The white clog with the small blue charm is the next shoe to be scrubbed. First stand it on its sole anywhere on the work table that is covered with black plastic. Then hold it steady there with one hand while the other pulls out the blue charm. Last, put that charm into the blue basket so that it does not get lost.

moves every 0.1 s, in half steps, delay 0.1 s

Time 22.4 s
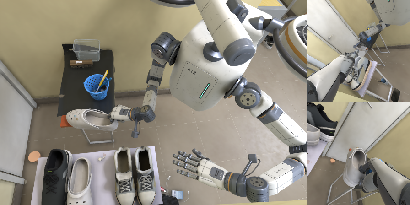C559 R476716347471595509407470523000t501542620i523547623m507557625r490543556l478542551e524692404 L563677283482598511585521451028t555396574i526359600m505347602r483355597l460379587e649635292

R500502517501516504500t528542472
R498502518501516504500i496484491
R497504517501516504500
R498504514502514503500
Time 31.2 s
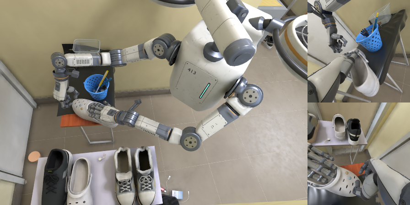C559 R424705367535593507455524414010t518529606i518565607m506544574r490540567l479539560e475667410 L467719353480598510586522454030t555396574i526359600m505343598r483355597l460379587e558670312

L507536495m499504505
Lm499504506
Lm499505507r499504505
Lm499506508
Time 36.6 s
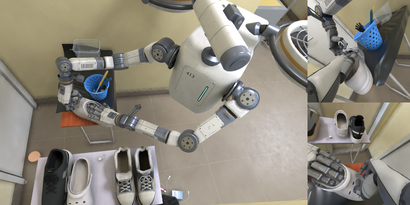C559 R427710366534594509455525414006t517532606i518562608m506543574r490540566l478539559e477675411 L463726355469594511582533453033t555396574i526359600m504338590r483356599l460378587e557674311

Re491528501 L513532494492500481500r497498497e496540505
Re490526500 Lm506533531r497497497e495536503
Re490522500 Lr497497496e493532505
Re490518500 Le492524506
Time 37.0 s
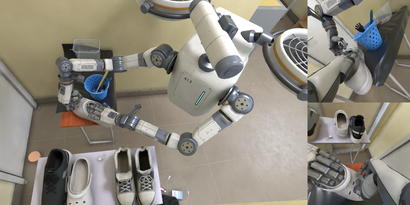C559 R428710366534594509455525414006t517532606i518562608m506543574r490540566l478539559e475681411 L463726355469594511582533454033t555396574i526359600m503338590r483356598l460378587e558684311

Re493514500 L511534492e492518506
R497504500 Li500500499m507533531e491508504
Lr497496494
hold
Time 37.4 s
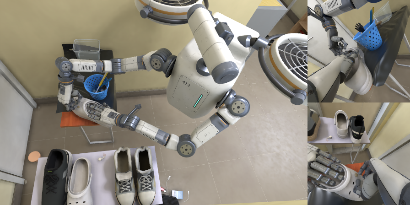C559 R427710366533594509455525414006t517532606i518562608m506543574r490540566l478539559e474685412 L464726355469594511582533454033t555396574i526359600m503338590r483356600l460378587e559690311

R500502500 Li500496495
Lm508533531r497496493
hold
L511532492r496496492
R496500501 L510522493494502485500i501497496
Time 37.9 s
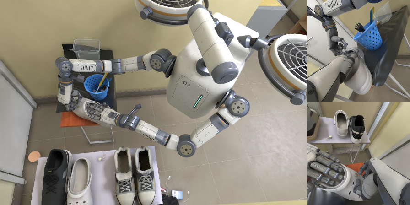C559 R428710366534594509455525414006t517532606i518562608m506543574r490540566l478539559e474685412 L464726355469594511582532454032t555396574i526360601m503338590r483356599l460378587e559690311

R491498501 L505506494497504490500r496496492
R490496503 L501490494498504494500m508533530r496495491e488478484
R491496504 L496466498502506499500m500507506r500498499e488472479
R492496506500502500500 L494446499501504502500m495488492r502500502
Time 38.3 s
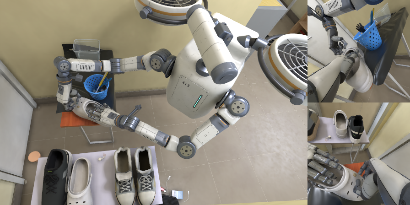C559 R426710366534594509455525414006t517532606i518562608m506543574r490540566l478539559e473684411 L464724354470595512582532452017t555396574i527359601m511370620r479352591l460378587e558688309

R491500509500506500500 L496446498m494486490r503502505
R493504510500506500500 L490458503m496490492r502503505
R495504511500506500500 L481476508m498490491r501503504
R494504509500506500500 L476492512m499492492
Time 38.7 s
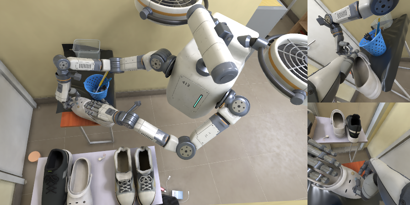C559 R424709368534594508452525416006t517532606i518562608m506543574r490540566l478539559e473683412 L462714354470594513581533451025t555396575i527359601m505353609r482354595l460378587e556684307

R494504509500506500500 L473502514e476482515
R496504508500504500500 L477512509e480480507
L486524505e488486504
L496532501e500500503
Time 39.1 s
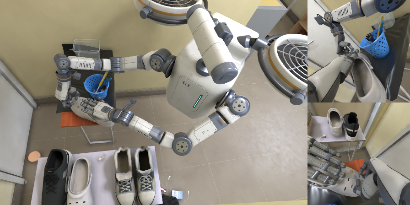C559 R423710370535594507449525418006t517532606i518562608m506543574r490540566l478539559e473683412 L457715357470595513581532451028t555396574i527359601m504347602r482355597l460378587e551680310

L503534498e507510503
L507538495e510516503
L508542494e510516503
L510550493i500500499
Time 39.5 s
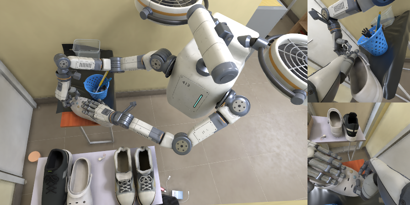C559 R423710370534594507449525418006t517532606i518562608m506543574r490540566l478539559e473683413 L457721357468594514580535452032t555396574i527355596m504344598r482355597l460378587e552681310

L511554492i500504504r500500501
L510550490i501504505m501507508r501501502
R499502498 L510542490494500487500i501505506m502508511r501503504
Li502507507m502510513r501503504
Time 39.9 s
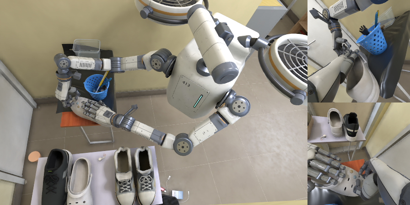C559 R423710370534594507449525418006t517532606i518562608m506543574r490540566l478539559e473683413 L457724357464592517579540453036t555396574i526351589m503340592r481351593l460378587e554684310

Li502508508m502512515r501504505
Lm502514517
R506500498 L519536489i502508509m502515518r501506507
R517500496 L530536486i501509510m502516519r501506507
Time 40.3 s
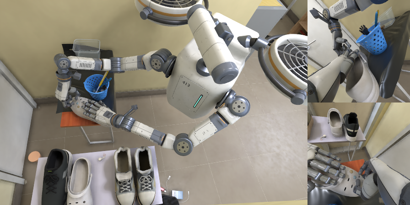C559 R424710369534594507449525418006t517532606i518562608m506543574r490540566l478539559e473683412 L457724357464592517579540453036t555396574i527351588m503339592r482351592l460378587e554685310

R520502493 L537536483i501510512m503517520r502507509
R520502493e511506512 L537536483m503518521r502508509
R520500493e510502517 L537538483i501510512m503519521r502509510
R518500494e509502516 L536540485i501510511m503520521r501508509l500499499
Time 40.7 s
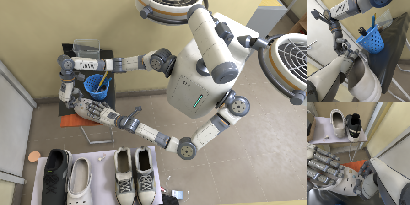C559 R428710368534594507449525418006t517532606i518562608m506543574r490540566l478539559e475685414 L463723355463591517578541453034t555396574i528354591m504340594r482353595l460378586e558687307

R512502496e507502510 L527540486i500510511r501509510
L519540489i500509509m503520521r501510510l500499498
Li500509510m503523522l500498498
Li500509510m503522522
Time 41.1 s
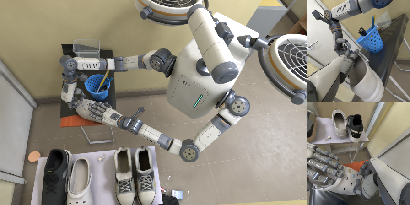C559 R431710367534594507449525418006t517532606i518562608m506543574r490540566l478539559e477685416 L465723355463591517578541453032t555396574i528357596m504341595r483354596l460378586e561688305

Li499510510m503523523r501509510l500499499
Li499510510m503524523r501510510l499499498
Li499509509m504523522r501509509
Li499509509m504524522
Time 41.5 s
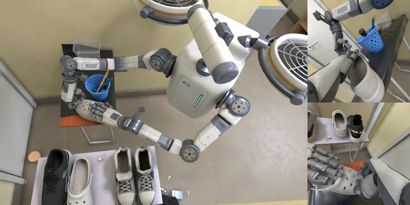C559 R431710367534594507449525418006t517532606i518562608m506543574r490540566l478539559e477685416 L465723355462591518578542453031t555396574i527358598m503343597r482356598l460377586e561688305

Li499508508m504525523l500499499
R499502498 Li499507508m504526523l500498498
R504506492501494502500 Li499506507m504527523r501508508
R511512485501484502500 Li499506506m504528524l500498498
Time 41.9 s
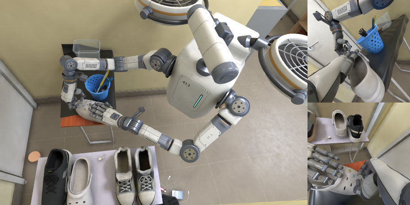C559 R431710367534594507449525417006t517532606i518562608m506543574r490540566l478539559e477685416 L465723355462591518578542453030t555396574i527358599m504343598r482356598l460377585e561688305

R512516486503484500500 Li498506506m505529524
R510518493502490499500 Lm505529524
R506516498 Lm505530525
R503516500 Lr501507507
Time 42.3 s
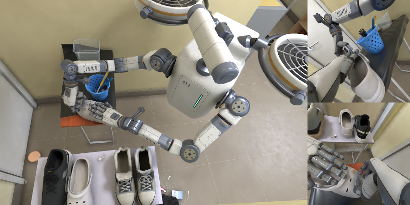C559 R433713365533594511458525413006t517532606i518562608m506543574r490540566l478539559e477686415 L465723355462591518578542453030t555396574i527359600m503344598r482356599l460376584e561688305

R503514500 Li498505505m505531525
R503512500 Lr501506507
R504512502 Li498504504
Ri499501501 Lr501506506
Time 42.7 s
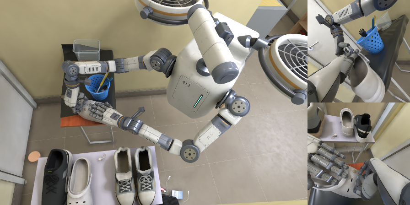C559 R434714365532594511457525413006t517532606i518562607m506543574r490540566l478539559e478687416 L465722355462591518577542453030t555396574i527359600m504344598r482356599l460376584e561688305

Ri499501502 Li498503503r501506506
Li497503503m506531525
Rt500502501i499499502 Li497503502r501505505
Rt500505501i500496502
Ri500496501 Li497502501
Rt500499500i500496501
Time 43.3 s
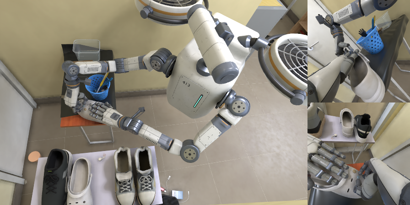C559 R434714365532594510457524413004t517533606i518561607m506543574r490540566l478539559e478687416 L465723355462591518577542453030t555396574i527359599m504344598r482356599l460376584e562688305

Ri500495501 Lr501504505
hold
R502512503i500496501 Li496502503r501504504
Ri500495501 Lm506531525r501504504
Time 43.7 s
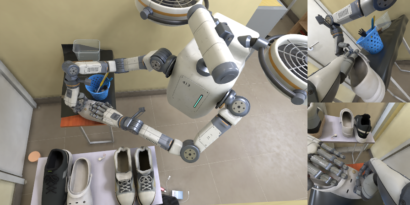C559 R434714365532594510457524413003t517532607i519557607m506543574r490540566l478539559e478687416 L466723355461591518577542453030t555396574i528359598m504344598r483356599l460376584e562688304

Lr501502502
Ri500500501 Li495500500r501504504
Rt500504498i500498499m500500499r500500499
Rt501507497i501496498m500500497r500500497l501500497 Li495499499r501504503
Rt501508496i501493497 Li494499499
Rt501507497m500500497r500500497 Lr500503503
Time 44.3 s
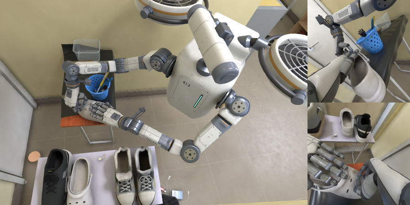C559 R434715365532594511457525413001t517534606i519555607m506543573r490540565l479539559e478687416 L466723355461591518577542452030t555396574i528358599m504343598r483356598l460376584e562688304

Rm500500497r500500497l501500498 Li494499498
Rm500500497l500500498 Li494498498
Rm500500497r500500497l500500498 Li493498498r501504504
Ri501494498l500500498 Li493499499m506531526r501505505
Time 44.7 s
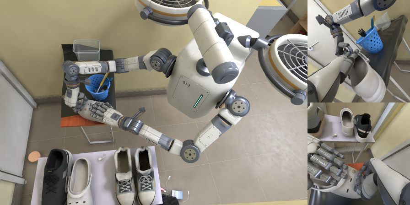C559 R434715365532594511457525413000t518535606i519554606m506544569r490540561l479539555e478687416 L466723355462591518577542452031t555396574i528358598m504343597r482355597l460376584e562688304

R501508502t500502499i500497499m500500499r500500499l501500500 Li493498498
R500504500t500499500i500501500m500500502r500500502l500500501 L506544491r501504505
R500500500t500497500i500502500m500500502r500500502 Li493498497
R500498500t500496500i500503500l500500501 L506542491i493501500
